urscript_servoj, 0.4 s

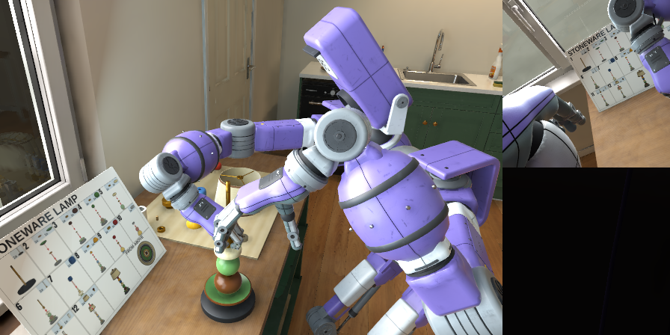R joints 121 8 -87 53 131 -104 -66, 481 4 202, -32 -23 -92, -58 82 0, 29, tips 14 25 124, 24 69 125, 7 69 125, -10 41 66. L joints 112 55 -36 109 83 -102 22, 493 230 362, 0 0 -100, -91 42 0, 96, tips 15 12 123, 21 -106 124, 4 -106 125, -13 -107 122. Torso joints 373. Base. Camera 675 669 722, -31 -84 -44, -94 34 3
servoj([2.1198, 0.1483, -1.5215, 0.9235, 2.2816, -1.8226, -1.1571]) # right
rq_move(178) # right
set_thumb([0.014, 0.025, 0.124]) # right
set_index([0.024, 0.069, 0.125]) # right
set_middle([0.007, 0.069, 0.125]) # right
set_ring([-0.010, 0.041, 0.066]) # right
servoj([1.9463, 0.9549, -0.6325, 1.9017, 1.4515, -1.7802, 0.3906]) # left
rq_move(0) # left
set_thumb([0.015, 0.012, 0.123]) # left
set_index([0.021, -0.106, 0.124]) # left
set_middle([0.004, -0.106, 0.125]) # left
set_ring([-0.013, -0.107, 0.122]) # left
set_torso([0.373])
set_base([0.000, 0.000, 0.0000])

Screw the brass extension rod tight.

servoj([2.1190, 0.1577, -1.5198, 0.9361, 2.2822, -1.8097, -1.1403]) # right
rq_move(207) # right
set_thumb([0.015, 0.031, 0.124]) # right
set_index([0.024, 0.062, 0.125]) # right
set_middle([0.007, 0.064, 0.125]) # right
